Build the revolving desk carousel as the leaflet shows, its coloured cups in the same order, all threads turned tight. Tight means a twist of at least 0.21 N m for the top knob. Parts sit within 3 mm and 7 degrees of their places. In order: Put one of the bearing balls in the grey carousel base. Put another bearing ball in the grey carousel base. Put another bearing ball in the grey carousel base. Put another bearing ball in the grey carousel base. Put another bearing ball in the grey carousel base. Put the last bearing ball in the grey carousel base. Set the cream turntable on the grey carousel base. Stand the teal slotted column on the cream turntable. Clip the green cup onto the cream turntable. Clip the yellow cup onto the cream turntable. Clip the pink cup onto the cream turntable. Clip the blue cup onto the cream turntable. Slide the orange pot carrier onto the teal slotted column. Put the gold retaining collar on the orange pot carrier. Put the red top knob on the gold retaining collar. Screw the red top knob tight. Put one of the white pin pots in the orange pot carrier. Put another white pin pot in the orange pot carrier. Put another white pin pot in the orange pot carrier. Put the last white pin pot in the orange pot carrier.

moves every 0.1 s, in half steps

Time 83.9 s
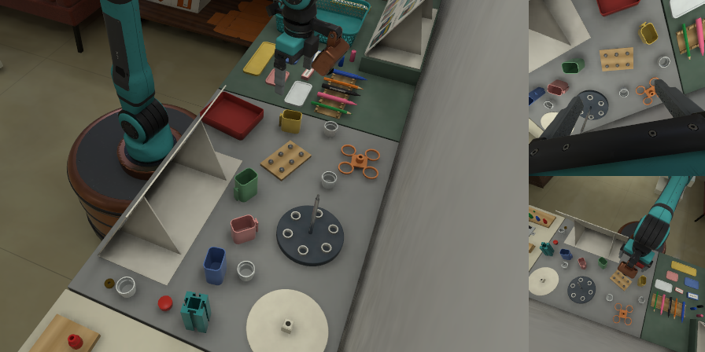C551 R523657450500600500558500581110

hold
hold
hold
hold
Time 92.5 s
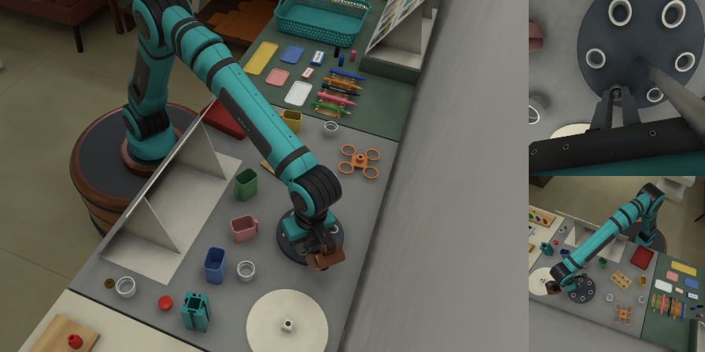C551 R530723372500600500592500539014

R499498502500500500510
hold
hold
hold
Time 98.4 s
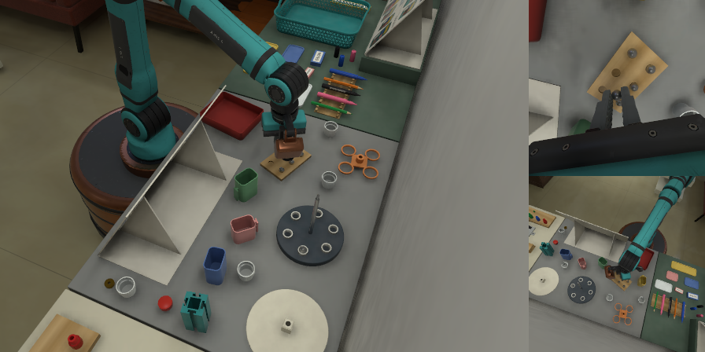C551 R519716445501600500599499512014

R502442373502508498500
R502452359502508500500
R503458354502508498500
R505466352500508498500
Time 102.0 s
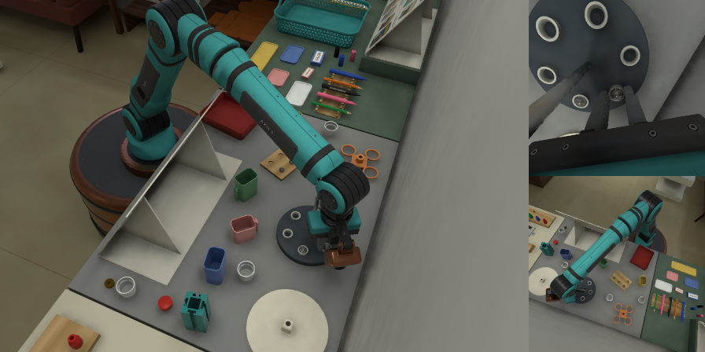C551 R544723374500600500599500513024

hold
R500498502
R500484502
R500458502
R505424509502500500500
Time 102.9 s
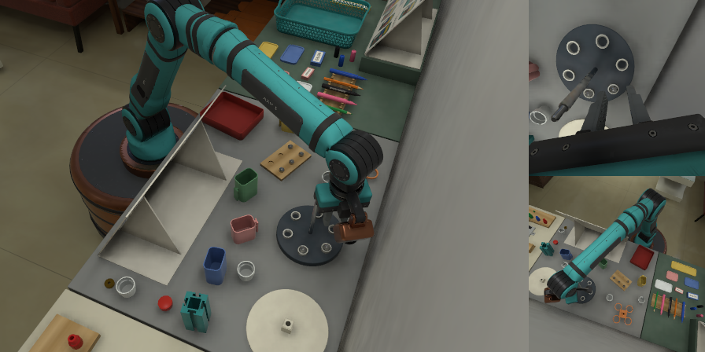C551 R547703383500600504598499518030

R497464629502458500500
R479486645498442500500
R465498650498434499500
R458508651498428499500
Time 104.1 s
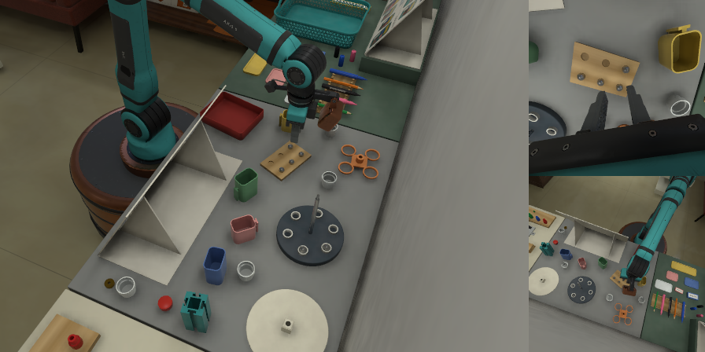C551 R528710454499600499524501597030

R483548547501476498500
R491540520502490500500
hold
hold
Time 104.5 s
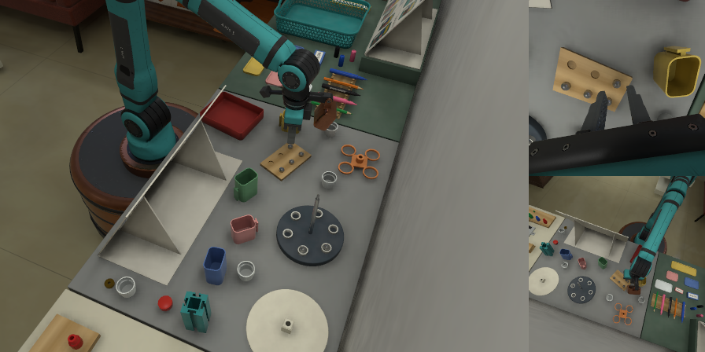C551 R526717460500600500512500599030

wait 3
R498498500
hold
hold
R498512500
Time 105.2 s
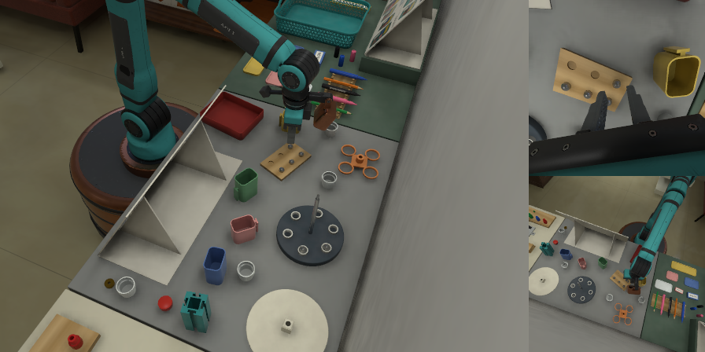C551 R526717460500600500513500599030

R498528498
R498542498
R500546500
R498538500
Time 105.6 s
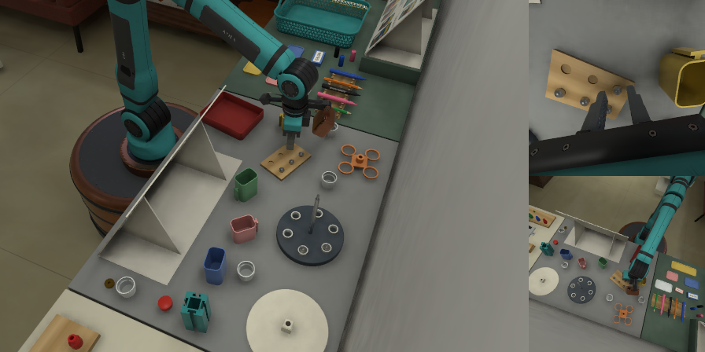C551 R526724460500600500513500599030

R498528502
R498512500
hold
hold
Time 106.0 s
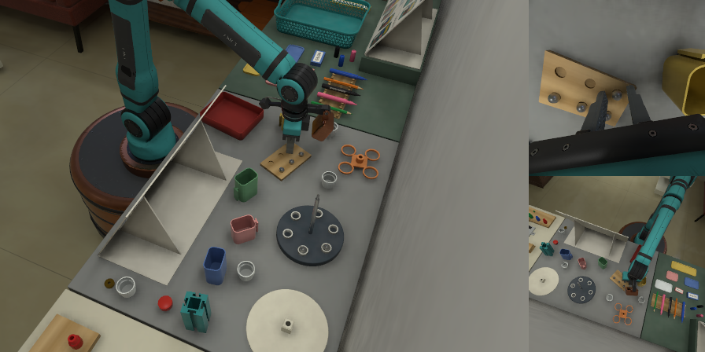C551 R526727460500600500513500599030

R498498500500500500491
hold
hold
hold
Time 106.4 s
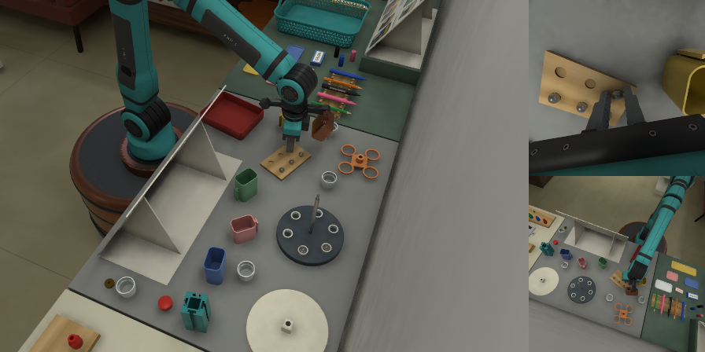C551 R526727460500600500513500599021

R498496500500500498479
hold
hold
hold
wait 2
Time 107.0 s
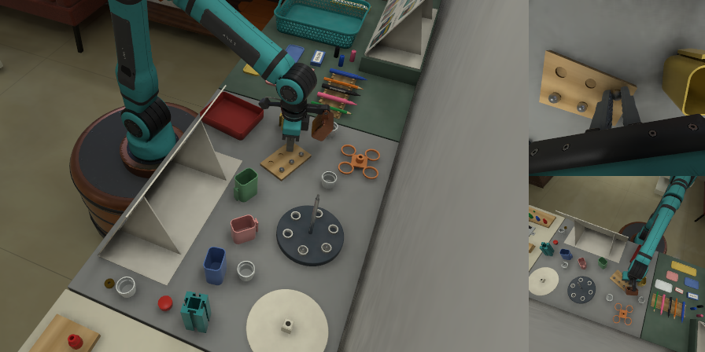C551 R526727460500600500513500599014

R500472498
R503448490500496500500
R513430462500484500500
R522432431500470500500
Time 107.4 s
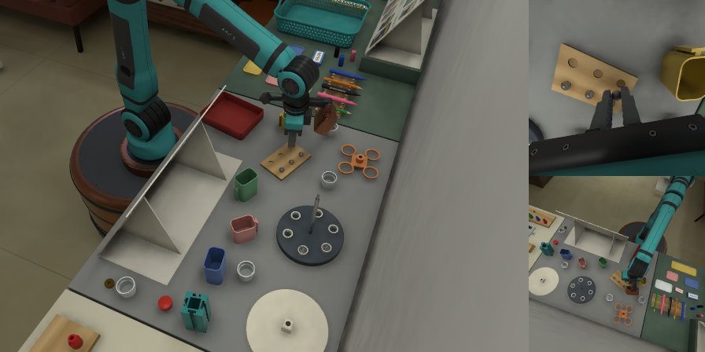C551 R527719456501600500507500600014

R535444392500456502500
R544454368500446500500
R547468351498438500500
R549476346498436500500
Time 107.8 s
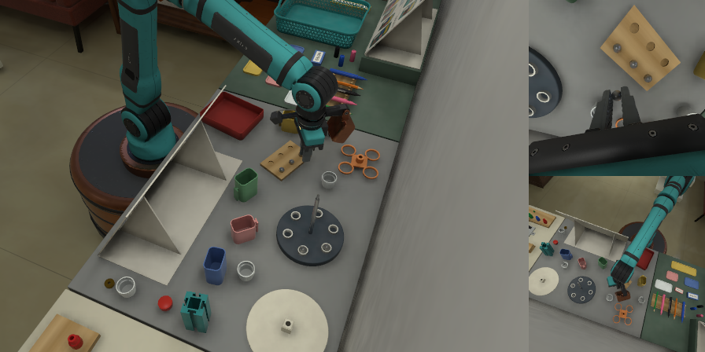C551 R535711433500600500475500597014

R548482347498436500500
R551486346498436499500
R550492345498436499500
R548498349497436501500
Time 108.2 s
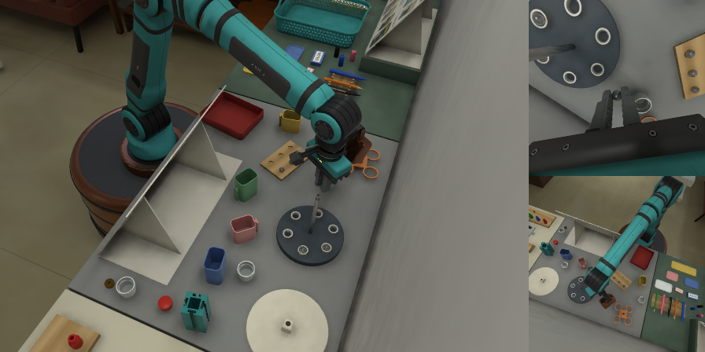C551 R544709406500600500439500580014

R542510367499444502500
R534522393499454502500
R523536432499472499500
R511540467499486498500
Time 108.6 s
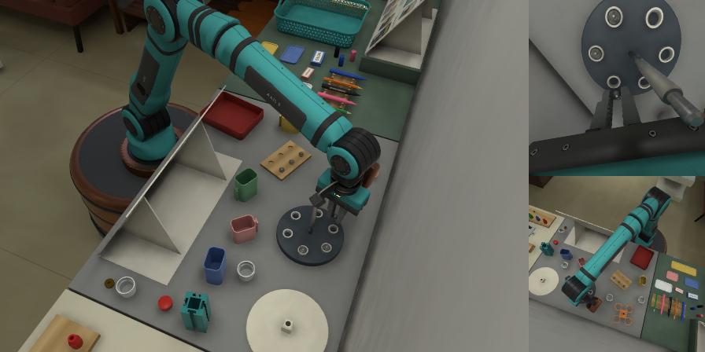C551 R550714388500600500421500562014

R504530492
R500512500
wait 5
R500498503
hold
hold
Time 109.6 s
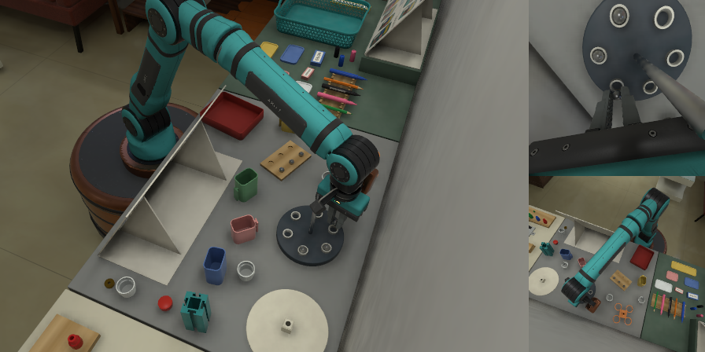C551 R550717388500600500421500561014

R500506503
R498516501
R498524501
R498526501
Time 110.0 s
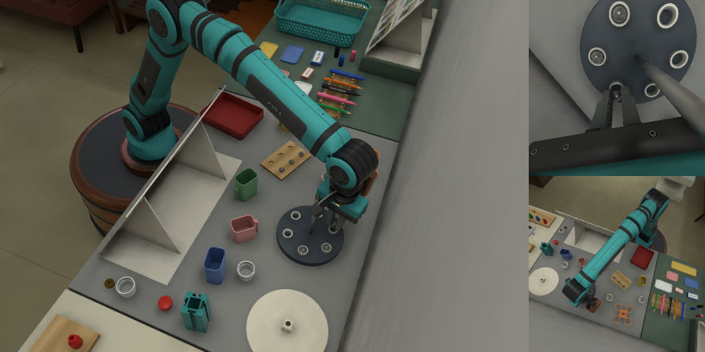C551 R550720388500600500421500561014

R498520501
R498514501
hold
hold
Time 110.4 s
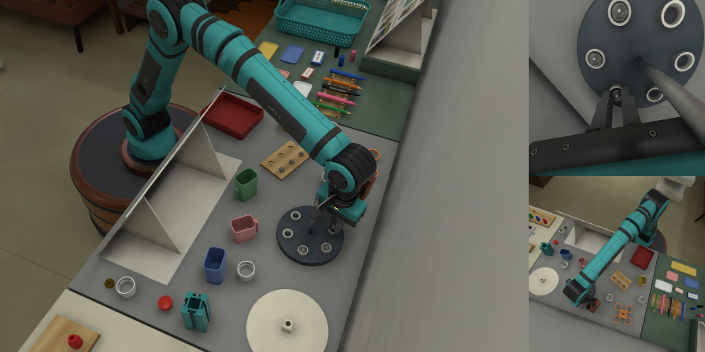C551 R550723388500600500421500561014

hold
R500498503500498500510
hold
hold
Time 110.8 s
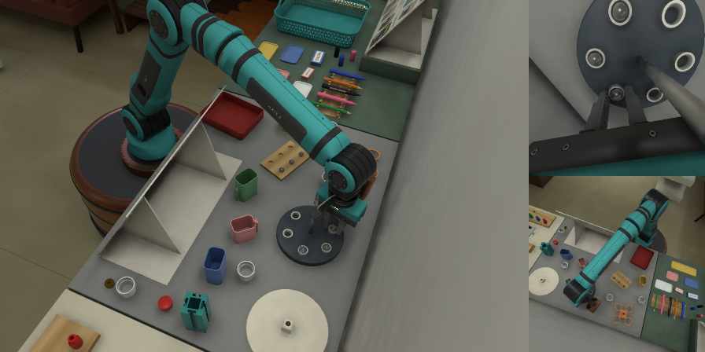C551 R550723388500600500420500560024

hold
R498494501
R500472503
R496448508
R483434530498502501500
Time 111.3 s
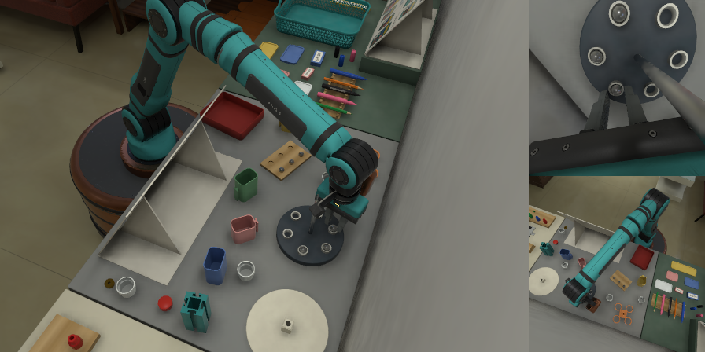C551 R550718388500600500420500560024

R467434555498504501506
R446446591
R431456614
R420472631
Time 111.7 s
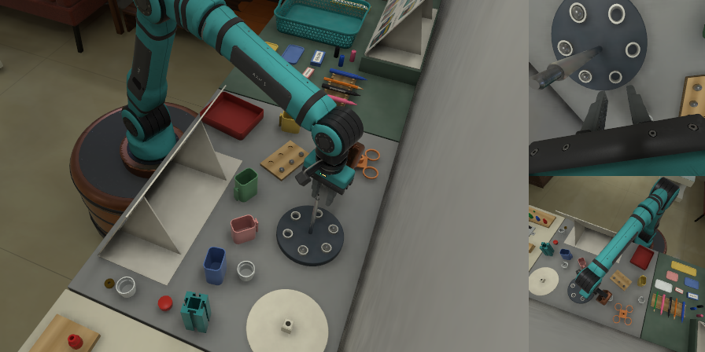C551 R540710404500600499421500562030

R415482635
R414496636502498499500
R417506634
R424518618
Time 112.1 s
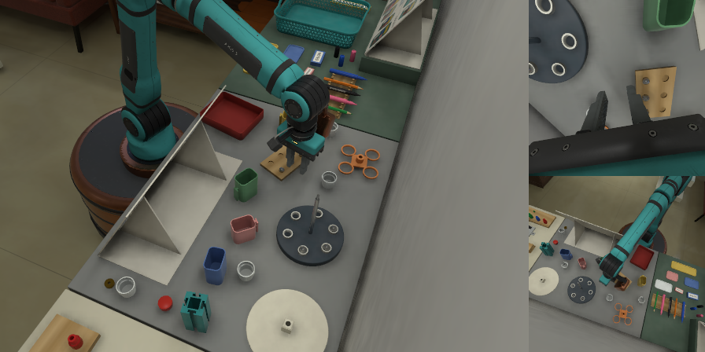C551 R526709427500600499421501561030

R439528595
R461538561
R480540533
R493530513
